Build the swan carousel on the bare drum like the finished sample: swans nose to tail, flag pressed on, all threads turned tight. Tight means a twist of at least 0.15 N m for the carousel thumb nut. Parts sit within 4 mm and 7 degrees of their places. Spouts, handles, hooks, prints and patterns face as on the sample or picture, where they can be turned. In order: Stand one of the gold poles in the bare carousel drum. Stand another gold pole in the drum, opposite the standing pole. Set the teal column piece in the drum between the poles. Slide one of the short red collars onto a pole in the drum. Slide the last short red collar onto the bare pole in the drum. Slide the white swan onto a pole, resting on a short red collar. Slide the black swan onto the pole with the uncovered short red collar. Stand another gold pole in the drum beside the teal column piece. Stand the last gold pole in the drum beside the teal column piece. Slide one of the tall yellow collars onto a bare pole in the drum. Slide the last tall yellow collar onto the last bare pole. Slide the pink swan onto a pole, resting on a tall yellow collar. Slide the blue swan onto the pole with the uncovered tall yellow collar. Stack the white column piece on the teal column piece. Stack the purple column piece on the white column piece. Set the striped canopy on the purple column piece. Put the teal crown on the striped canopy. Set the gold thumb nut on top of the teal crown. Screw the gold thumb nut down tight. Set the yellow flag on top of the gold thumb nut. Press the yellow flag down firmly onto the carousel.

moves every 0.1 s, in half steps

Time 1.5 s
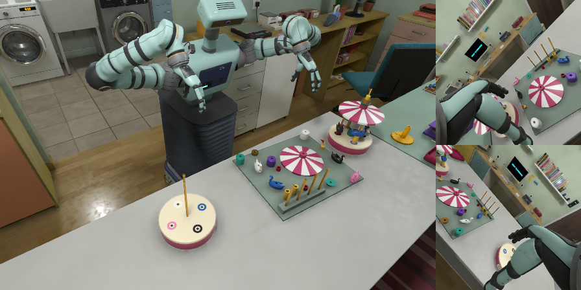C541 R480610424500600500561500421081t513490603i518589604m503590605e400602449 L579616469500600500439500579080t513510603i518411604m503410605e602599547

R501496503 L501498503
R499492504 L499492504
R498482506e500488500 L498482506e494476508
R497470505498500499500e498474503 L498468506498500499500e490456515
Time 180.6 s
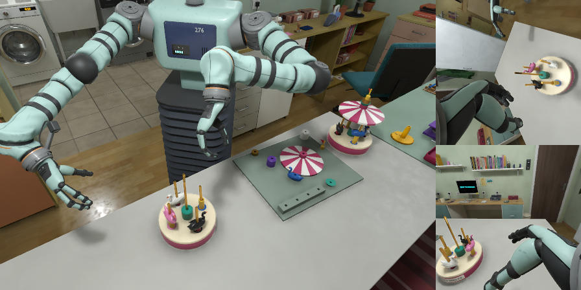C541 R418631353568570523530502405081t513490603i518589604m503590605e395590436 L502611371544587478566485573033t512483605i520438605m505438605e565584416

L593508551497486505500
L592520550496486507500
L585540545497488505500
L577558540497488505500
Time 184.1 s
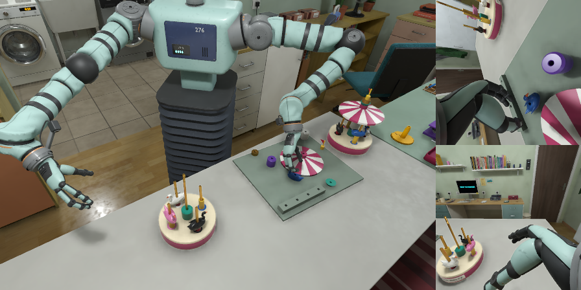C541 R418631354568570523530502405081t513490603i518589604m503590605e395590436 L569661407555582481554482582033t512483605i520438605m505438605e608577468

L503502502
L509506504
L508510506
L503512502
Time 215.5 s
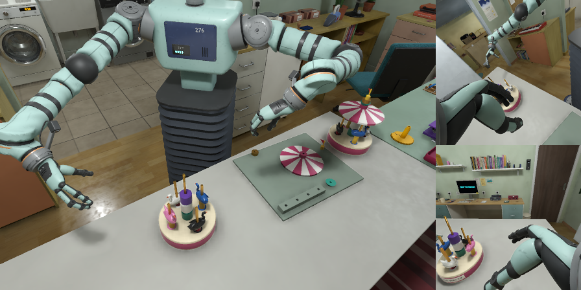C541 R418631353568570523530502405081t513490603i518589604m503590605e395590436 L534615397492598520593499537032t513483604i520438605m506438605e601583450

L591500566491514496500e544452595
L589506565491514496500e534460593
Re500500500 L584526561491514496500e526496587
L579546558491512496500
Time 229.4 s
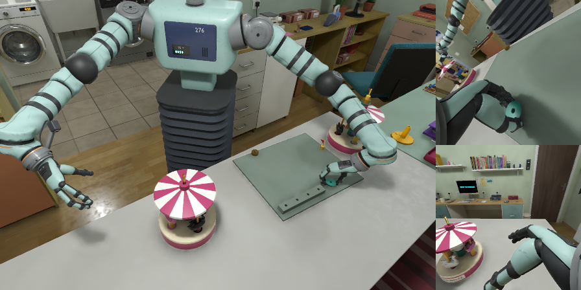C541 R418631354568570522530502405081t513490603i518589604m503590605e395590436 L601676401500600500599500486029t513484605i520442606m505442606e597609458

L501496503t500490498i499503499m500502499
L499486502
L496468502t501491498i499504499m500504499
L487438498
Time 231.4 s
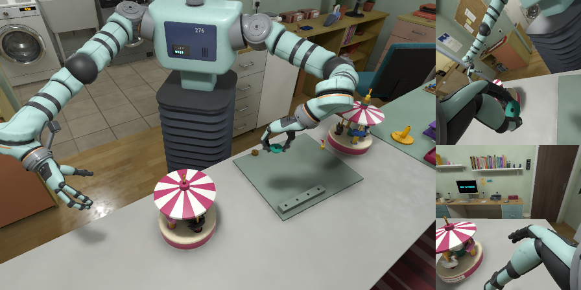C541 R418631353567570523530502405081t513490603i518589604m503590605e394590436 L536619380500600501599500486027t513481604i520442605m505442605e592589438

L398498470
L398498470
L398498470
L398498470
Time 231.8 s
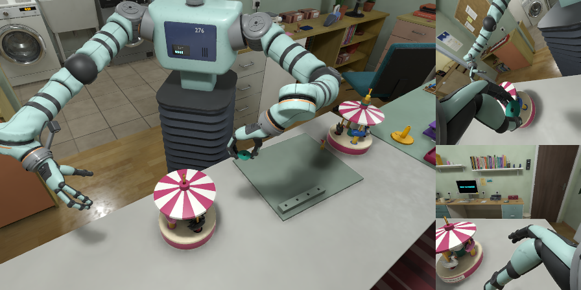C541 R418631353567570523530502405081t513490603i518589604m503590605e394590436 L514619372500600501599500486027t513481604i520442605m505442605e578592426

L398498470
L398498470
L399498471
L401498472
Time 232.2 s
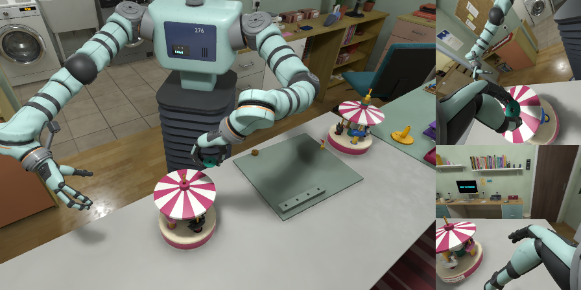C541 R418631353568570523530502405081t513490603i518589604m503590605e394590436 L491619365500600501599500486027t513481604i520442605m505442605e559592415

L405498472
L427498480
L453500488
L479500495
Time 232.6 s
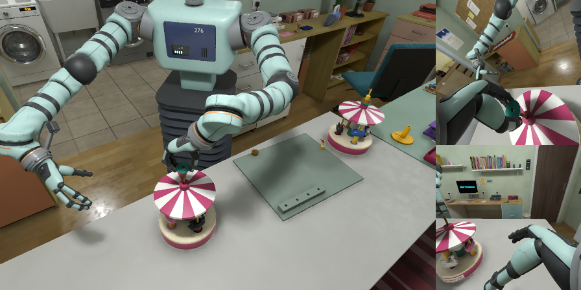C541 R417631353568570523530502405081t513490603i518589604m503590605e394590436 L477619360500600501599500486027t513481604i520442605m505442605e543589411

L496498499
hold
hold
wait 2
L502498504
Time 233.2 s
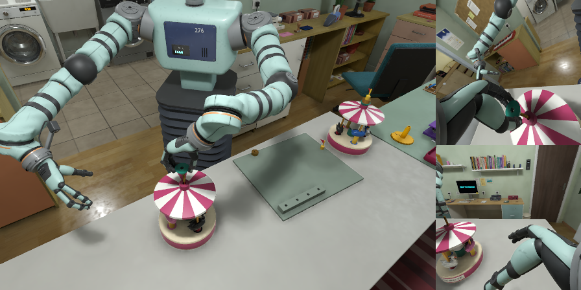C541 R418631353568570523530502405081t513490603i518589604m503590605e394590436 L477619360500600500599500486027t513481604i520442605m505442605e542589411

hold
hold
hold
L502500504497500501500
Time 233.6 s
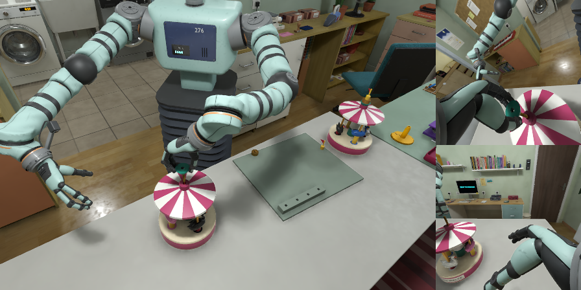C541 R418631353568570523530502405081t513490603i518589604m503590605e394590436 L477619360500600500599500486027t513481604i520442605m505442605e543589411

L504504505490500501500
L504506505490500501500
L504506505
L502506504498500499500
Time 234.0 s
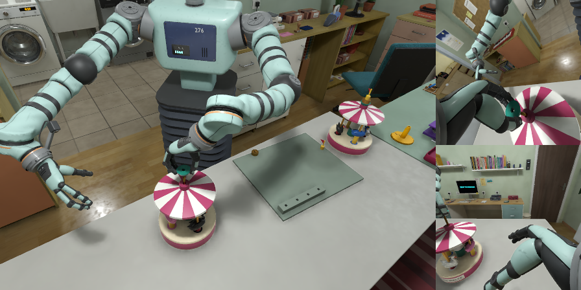C541 R418631353568570523530502405081t513490603i518589604m503590605e394590436 L478621360500600495599499486027t513481604i520442605m505442605e545592412

L501508503498500499500
L501506503
L501502503
L501500503
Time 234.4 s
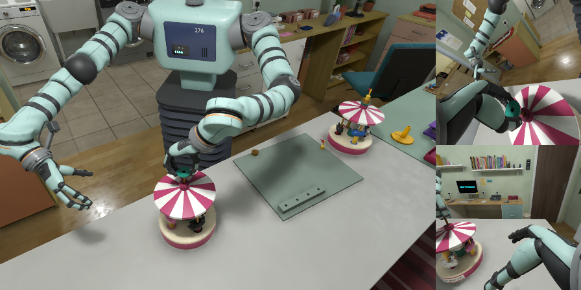C541 R418631353568570523530502405081t513490603i518589604m503590605e394590436 L477623360500600494599499486027t513481604i520442605m505442605e545593412

hold
Li500504499m499505498
hold
hold
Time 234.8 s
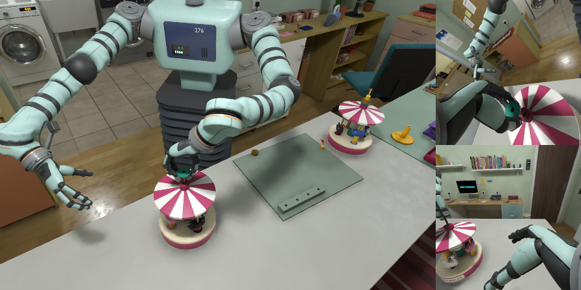C541 R418631353568570523530502405081t513490603i518589604m503590605e394590436 L477623360500600494599499486026t513481604i520442605m505442605e545593412

L501502503t500495500i500503500m500503500
L501510503
L501518503
L501524503
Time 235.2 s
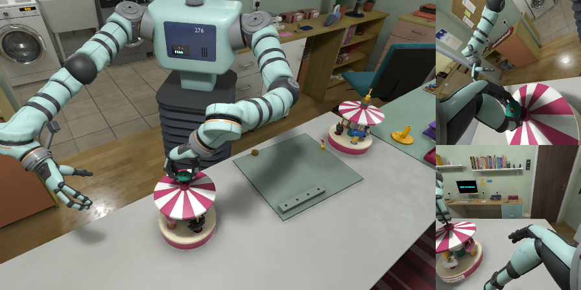C541 R418631353568570523530502405081t513490603i518589604m503590605e394590436 L477626360500600494599499486027t513482605i520442605m505442606e545594412

L501524503
L501518503t500496499i500502500m500502499
L501508503t500499500i500501500m500501500
Lt500501500i500499500m500499500
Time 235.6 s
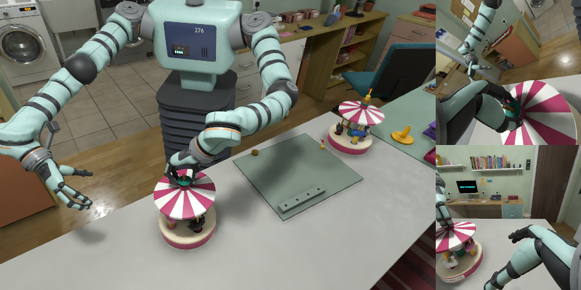C541 R418631353568570523530502405081t513490603i518589604m503590605e394590436 L477630360500600494599499486028t513482605i521441606m505442606e545597413

Lt500501500i500499500m500498500
Lt500502500i500498500m500498500
L501498503t500503500i500497500m500497500
Lt500505500i500494500m500494500
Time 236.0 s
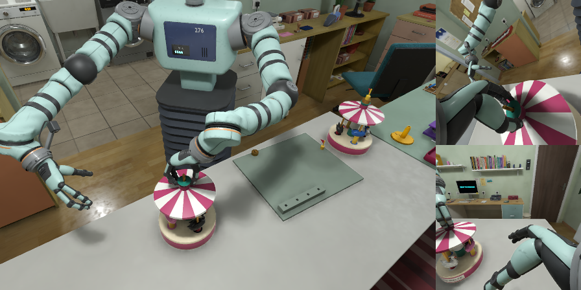C541 R418631353568570523530502405081t513490603i518589604m503590605e394590436 L477630360500600494599499486033t512485605i521439606m505439606e545597413

Li500494500m500493500
hold
L502492504
L502480504i499499500
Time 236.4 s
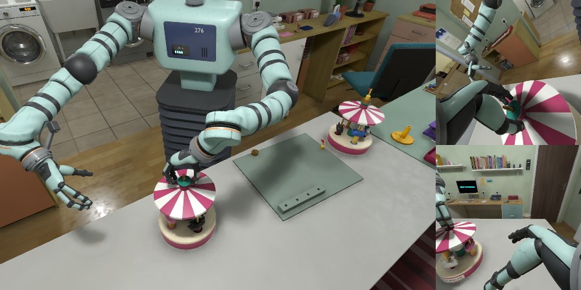C541 R418631353568570523530502405081t513490603i518589604m503590605e394590436 L478630360500600494599499486042t512488605i521434606m505433606e545596413

L503468507t500497500i499501500m501501500
L511456519t501493499i499504499m500503499
L525454534t500497500i500503500
L544470556502500501500t500496499
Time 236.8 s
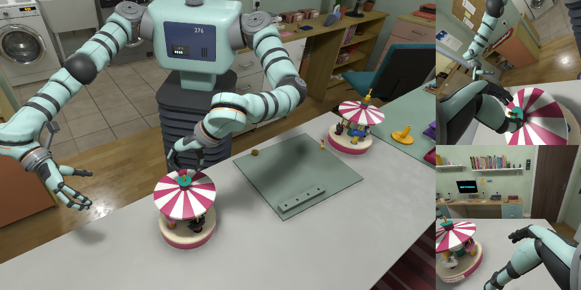C541 R418631353568570523530502405081t513490603i518589604m503590605e394590436 L481621365500600494599499486035t513484604i520436605m505435605e550594413

L560488576t500501500m500501500
L566496585
L566498585504500501500
L564498584
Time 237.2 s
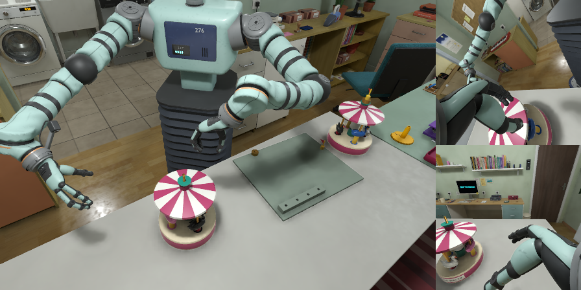C541 R418631353568570523530502405081t513490603i518589604m503590605e394590436 L495621383500600495599500487035t513484604i520436606m505436605e571596422

L564498587t500501500
L564498587504502498500
L564502584506502499500
L564510584
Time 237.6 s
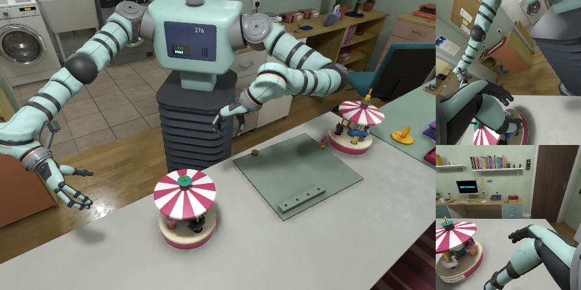C541 R418631353568570523530502405081t513490603i518589604m503590605e394590436 L509621402500600496599500486036t513485604i520437606m505436605e588594436

L561520582e563494579
Re509496497 L556540574503500499500e553504579
L551560568e543510580
Re500502500 L546570565504500501500e535514577
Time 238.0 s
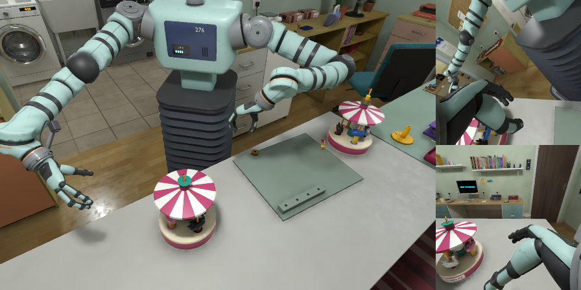C541 R418631354568570523530502405081t513490603i518589604m503590605e396589436 L521632418499600497599500487036t513485604i520437606m505436605e601594454

L545570562e530514578
L545570562e524514579
L544570561501500498500
L544572561
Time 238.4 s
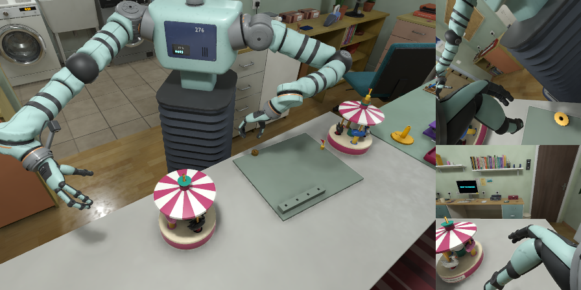C541 R418631354568570523530502405081t513490603i518589604m503590605e395590436 L531649431499600499599501487036t513485604i520437606m505436605e607596472

L541574557
L534580547501500498500
L524580533
L512564518501500498500
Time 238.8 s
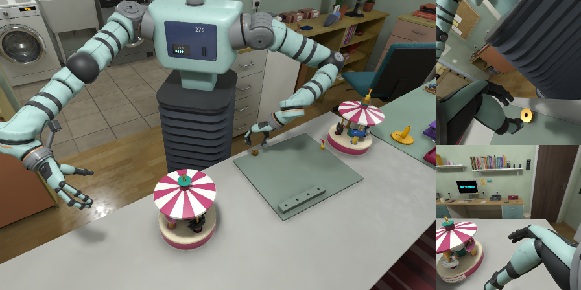C541 R418631354568570522530502405081t513490603i518589604m503590605e396590436 L538666439499600499599501487036t513485604i520437606m505436605e607602486

L503540507e487532508
L499516502e492520502
hold
L498496503
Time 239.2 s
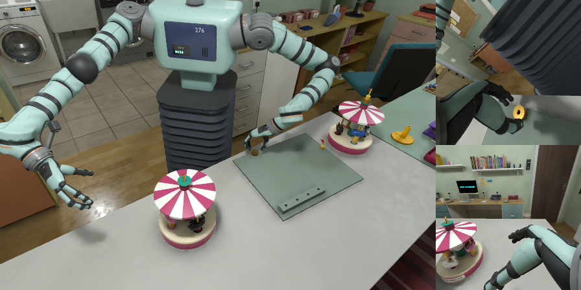C541 R418631354567570523530502405081t513490603i518589604m503590605e395590436 L538670440500600500599500487036t513485604i520437606m505436605e605607488

hold
L499498502
L499502502
L499508502
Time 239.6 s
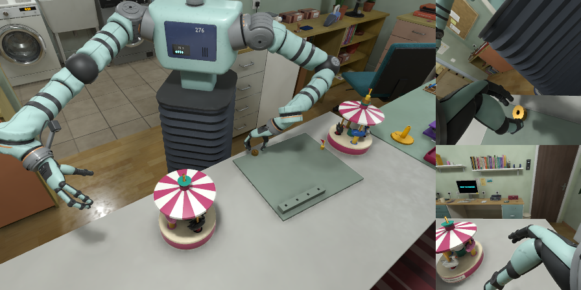C541 R418631354568570523530502405081t513490603i518589604m503590605e395590436 L538671440500600500599500487036t513485604i520437606m505436605e605607488

L501514503
L501520503t500497500i500504499m500503500
L498518503t500495500i500506499m500504500
L499512502i500506500m500504500
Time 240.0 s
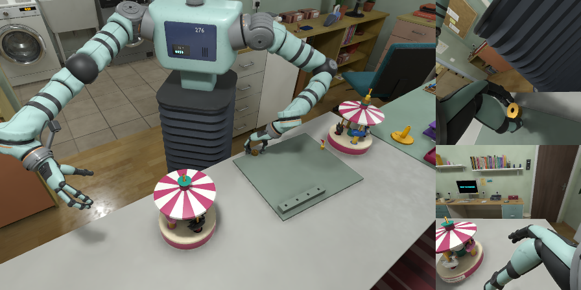C541 R418631354568570523530502405081t513490603i518589604m503590605e395590436 L538675440500600500599500487030t513482604i520441605m505439605e604610489

L499506502t500496500m500504500
Lt500496500i500504500m500504500
Lt500496500i500505500m500504500
L501498503t500496500i500506500m500504500
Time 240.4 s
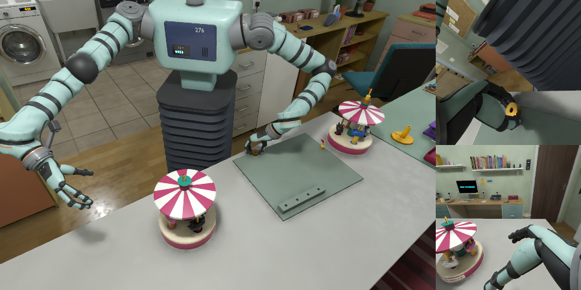C541 R418631354568570523530502405081t513490603i518589604m503590605e395590436 L538676440500600500599500487023t513479605i520444606m505443605e603610489

Lt500501500i500500499m500504500
Lt500499500i500502499m501500500
Lt501494499i499503499m500501499
L499498502t501489498i499506499m500502499
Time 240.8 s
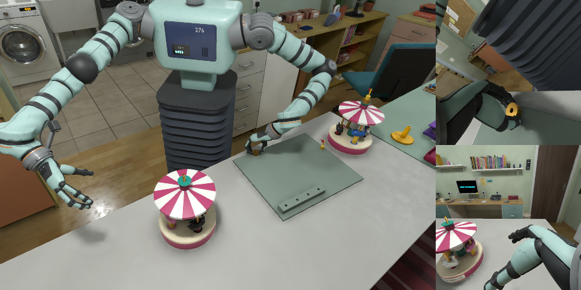C541 R418631354568570523530502405081t513490603i518589604m503590605e395590436 L538676440500600500599500487022t512479605i520445605m505444605e603610489

L499496502
L499484502m500503499
L496464499m500504499
L490436491
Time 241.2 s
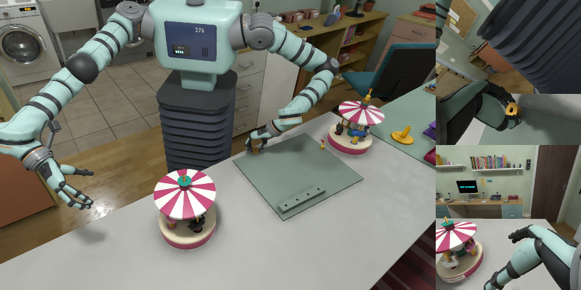C541 R418631354568570523530502405081t513490603i518589604m503590605e395590436 L538671439500600500599500487021t512478605i520445605m505444605e604608488

L481412478
L467408463i499506499e504468440
Re507496497 L457414449t502490498e494484423
L454418443e487488416
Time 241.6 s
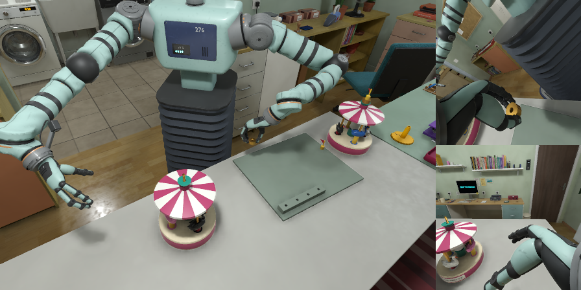C541 R418631354568570523530502405081t513490603i518589604m503590605e396589436 L530652430500600500599500487021t512478605i520445606m505445605e606601475

L453420442t502490497
L450420442
L450420442
L453420442
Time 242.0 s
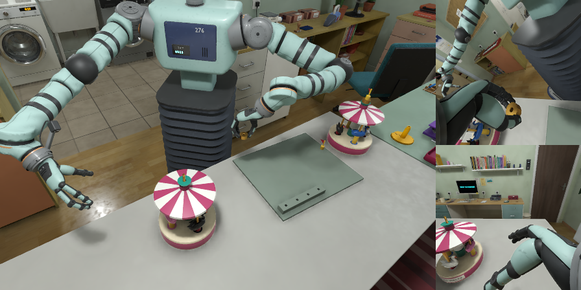C541 R418631353567570522530502405081t513490603i518589604m503590605e395590436 L520635416500600500599500487020t513478604i520445606m505444605e601597456

L451420440
L448426438
L444436433
L439458425
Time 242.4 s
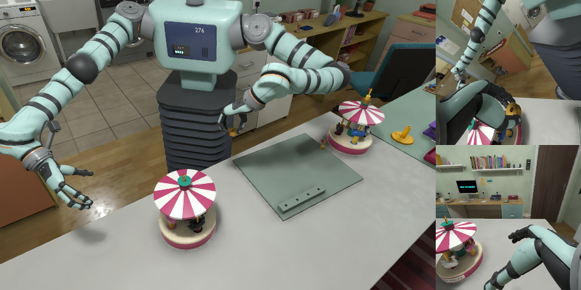C541 R418631353567570522530502405081t513490603i518589604m503590605e395590436 L508621401500600500599500486020t513478604i520445606m505444605e591593438

L434478419
L431490417
L432496415
L433498416
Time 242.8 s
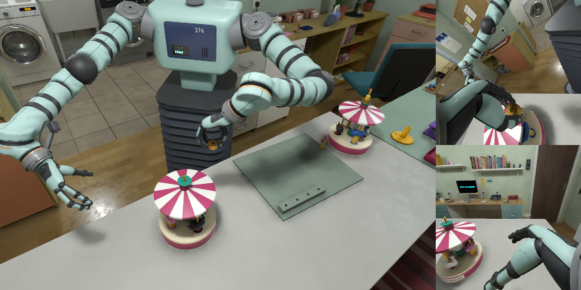C541 R418631353568570522530502405081t513490603i518589604m503590605e395590436 L494619382500600501599500486020t513478604i520445606m505444605e573593423

L433498416
L433498416
L438498424
L453498444
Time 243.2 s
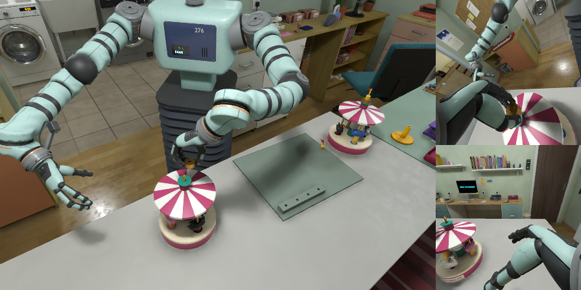C541 R418631353568570522530502405081t513490603i518589604m503590605e395590436 L480619364500600501599500486020t513478604i520445606m505444605e551591413

L470500463
L487500484
hold
Lt500492499m500503499
